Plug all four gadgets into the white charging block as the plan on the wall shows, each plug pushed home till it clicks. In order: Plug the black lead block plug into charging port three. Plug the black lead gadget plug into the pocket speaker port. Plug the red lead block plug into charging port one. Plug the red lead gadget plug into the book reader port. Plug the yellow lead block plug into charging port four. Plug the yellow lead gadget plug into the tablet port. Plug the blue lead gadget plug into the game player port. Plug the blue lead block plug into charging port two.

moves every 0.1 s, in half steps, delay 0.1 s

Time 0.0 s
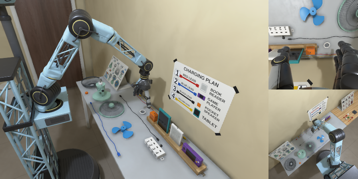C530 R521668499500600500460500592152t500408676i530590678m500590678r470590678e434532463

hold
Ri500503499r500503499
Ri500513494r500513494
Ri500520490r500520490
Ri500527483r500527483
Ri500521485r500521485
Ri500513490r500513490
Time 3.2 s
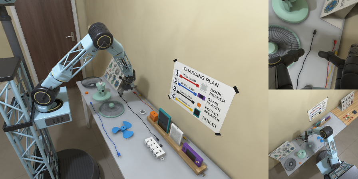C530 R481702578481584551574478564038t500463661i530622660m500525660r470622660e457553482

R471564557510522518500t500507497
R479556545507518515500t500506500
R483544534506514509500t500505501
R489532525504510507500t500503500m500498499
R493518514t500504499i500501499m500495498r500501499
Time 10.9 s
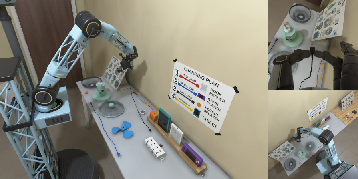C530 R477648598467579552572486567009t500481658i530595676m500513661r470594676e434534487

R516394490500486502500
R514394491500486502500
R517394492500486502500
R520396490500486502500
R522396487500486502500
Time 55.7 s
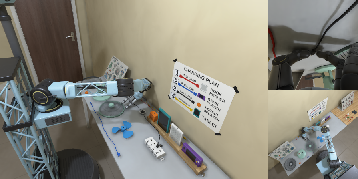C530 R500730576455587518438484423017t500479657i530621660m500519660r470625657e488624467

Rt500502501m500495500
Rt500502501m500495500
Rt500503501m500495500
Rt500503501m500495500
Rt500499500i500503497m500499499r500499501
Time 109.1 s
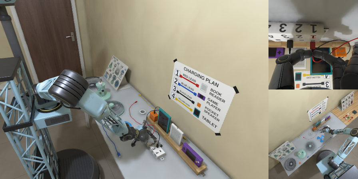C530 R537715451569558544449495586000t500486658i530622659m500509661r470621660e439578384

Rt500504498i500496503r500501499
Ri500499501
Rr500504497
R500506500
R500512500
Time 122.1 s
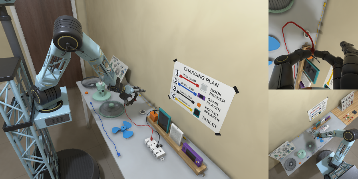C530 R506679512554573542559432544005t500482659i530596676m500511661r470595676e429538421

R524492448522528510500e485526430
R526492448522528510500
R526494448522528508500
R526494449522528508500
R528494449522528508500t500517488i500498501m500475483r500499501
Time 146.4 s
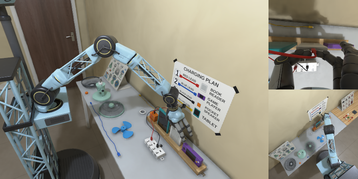C530 R576691447528596502547489413005t500484657i530595676m500512662r470595676e464561471

R501512504493500506500
R499512504493500508500
R498512502493500508500
R501512504493500506500
R500512502495500505500
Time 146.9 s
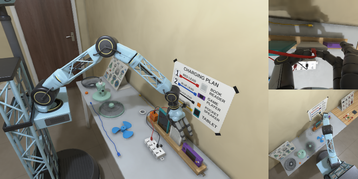C530 R576690447524597497548486413005t500484657i530595676m500512662r470595676e465563476

hold
R498514502498500502500
hold
R500516502m500470477
hold
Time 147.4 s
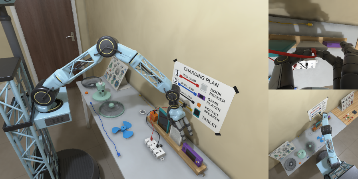C530 R576690447523597495548485414005t500484657i530595676m500512662r470595676e465563477

hold
R498514500
hold
hold
hold
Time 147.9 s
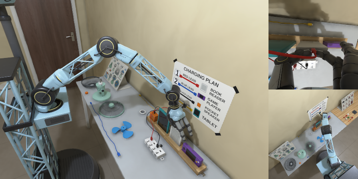C530 R576691447522597495548485414005t500484657i530595676m500512662r470595676e465564477

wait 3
R500510502t500508496m500483490
R500506502t500500499m500499500
R498504502t500499500m500501500
R498502500
Rt500498500m500501500
R500500500t500498500m500502500
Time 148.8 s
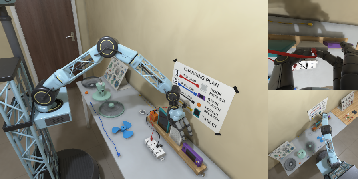C530 R576691448522597495548485414007t500483657i530595676m500513662r470595676e466564477

Rt500495500i500502499m500506500r500502499
Rt500491502i500515492m500509499r500515492
Rt500491501i500520489m500506498r500517491
Rt500492501i500519488m500502498r500516490
R500498500t500497501i500515489m500498499r500515489
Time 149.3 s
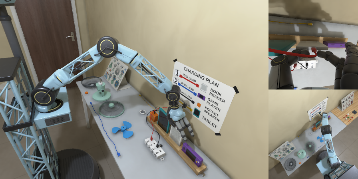C530 R576691448522597495548485414023t500475657i530614666m500521660r470611668e466564477

R502482498t500499502i500510492r500512490
R505466495i500506495m500498500r500509493
R512468498t500503500i500503497
R517482503t500505499
R511496504t500505499
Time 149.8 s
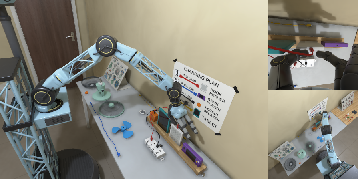C530 R578685447522597495548485414020t500475658i530624657m500518660r470625657e465563477

Rt500504500
R500498500
Rt500502500
hold
Rt500500499m500498500
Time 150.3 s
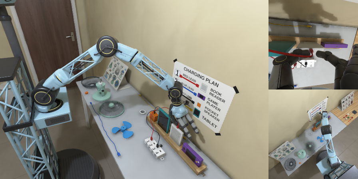C530 R579685448522597495548485414016t500479658i530624657m500518660r470624657e465563477

Rm500495500
Rm500495500
Rm500495500
Rm500495500
Rm500495500
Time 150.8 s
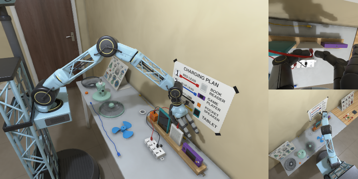C530 R579685447522597495548485414010t500479658i530624657m500512660r470624657e465563477

Rm500495500
Rt500504499i500499501m500496497
Rt500510496i500495505m500488492r500497503
Rt500517492i500493506m500479485r500493506
Rt500519490i500493506m500475482r500491507
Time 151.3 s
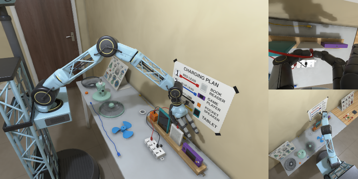C530 R579685448522598495548485414003t500481658i530621661m500507659r470621660e465563477

Ri500492506r500492506
Rt500519489i500492506m500474482r500492506
Ri500492506r500492505
Ri500492505m500474481r500492505
R500508498t500520488i500493504m500473480r500492505
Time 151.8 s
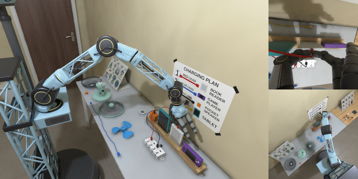C530 R579685448522598495548485414003t500481658i530609670m500507660r470608670e465563477

R500514498i500495503r500492505
R502518498i500494503r500493504
R501522496
R501526494
R501530494i500496502m500473481r500498501
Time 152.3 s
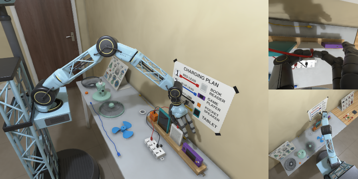C530 R579686448522597496548485414003t500481658i530600674m500507659r470599675e465563477

hold
Ri500496502r500498501
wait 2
R501518496t500520488m500475483r500500499
R501510496t500512493i500509495m500486491r500509495
R502506498t500501498i500517490m500504498r500517490
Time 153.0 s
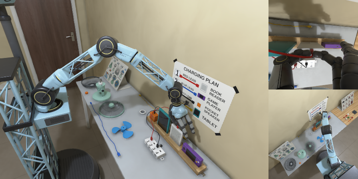C530 R579686448522598496548486413003t500481659i530596676m500507659r470597675e465563476

R502504498t500494500i500526482m500515501r500520487
R501500496t500493501i500521485m500517502r500516489
R500496498t500493501i500512491r500512490
Rt500497499m500504501r500507494
Rt500500499
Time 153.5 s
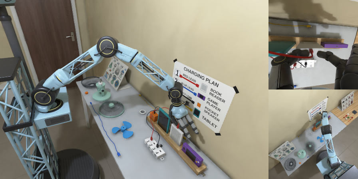C530 R579686447522598495548485414025t500475659i530625657m500524660r470622659e465563477

hold
hold
R489498494505500493500
R479498488511498485500
R472496483518498478500
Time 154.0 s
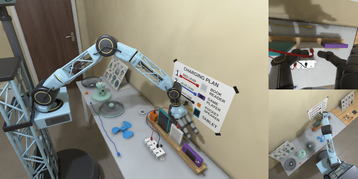C530 R577685446527596499548486413024t500475658i530624657m500523660r470624657e463559473

R472496485521498473500
R475496487521498473500e461456414
R479496490521498475500e466470417
R484498493520498477500e472480414
R488498492516498480500e473488412
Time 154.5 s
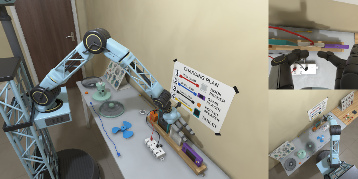C530 R572685444548587515546490412024t500475658i530624657m500523660r470624657e453549452

R489498494517498482500e475496409
R491500496517496482500e474502405
R491498494515496483500e473508401
R491498494515498483500e473512400
R491498496517498482500e473518401
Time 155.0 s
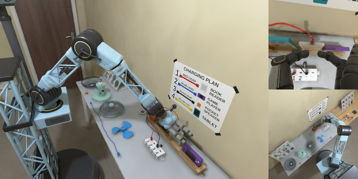C530 R569684442560576527547494412024t500475658i530624657m500523660r470624657e447549429

R491498496516498480500e476524407
R491500494516498480500e478526417
R491498494516498480500e481528428
R491500494516498480500e486528444
R491500494516498480500
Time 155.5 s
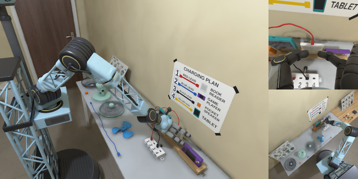C530 R567684441571560537548498412024t500475658i530624657m500523660r470624657e442555409

R493500495515498483500
R495500497510498488500
R497500497507500492500
hold
hold
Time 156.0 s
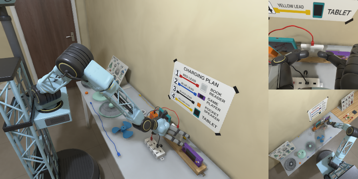C530 R566683440576550542548500412024t500475658i530624657m500523660r470624657e441559405

hold
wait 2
R485494507505504505500t500503500m500497500
R468488513513508512500t500505500m500495500
R453480518520512518500m500495500
R447478521523514522500t500504500m500495500
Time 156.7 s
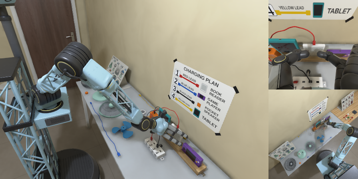C530 R561682442575552542544509411018t500478658i530624657m500520660r470624657e437554405

R444478526523516524500t500503500m500495500
R445480528523516524500t500503500m500495500e462466502
R447482530523518524500t500503500m500495500e463470500
R447484532523518524500t500504500m500495500e466472503
R451484537523518524500t500504500m500495500
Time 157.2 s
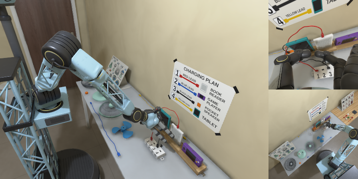C530 R546676449570558542523536410006t500483658i530624657m500512660r470624657e427545407

R451488541523518524500t500504500m500495500
R454490543523518522500t500505500
R455492546521518522500t500505500
R458494554521518524500t500500499
R461496555521520524500t500502498i500498501m500496498r500497503e485488507
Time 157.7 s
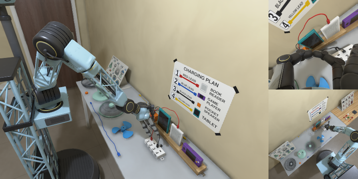C530 R533673461565563542497557418000t500488659i530624657m500508661r470624657e421538411

R463498557521520522500i500496503r500493506e488488513
R462500561521520522500i500495504m500496498r500493506e496488519
R465502565520520524500i500493506e501486526
R467504566520520524500i500493506r500495503e505486532
R467506568519522523500i500493505r500496503e506488536
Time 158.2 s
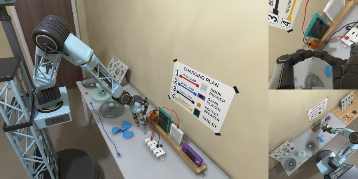C530 R523673477559569543468568434000t500487658i530617663m500507660r470618663e420534418

R466504569519522523500i500497502r500495503e506488538
R466504569517522523500t500501499i500499501m500497498r500496503e506486540
R467504568517522523500i500498501e509488541
R472506569517522523500i500499501e510488547
R472508569518524525500e512488557
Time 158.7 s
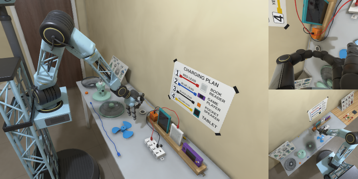C530 R514675495553573543441568456000t500487658i530611667m500507660r470611667e422530430

R474512571516524525500i500499500e516488564
R479512572515524523500i500501499e517490568
R482512571515524521500i500501499m500498499e516494568
R484514571515524521500t500501499i500499500e518498566
R489516574513524524500i500498501e523504561
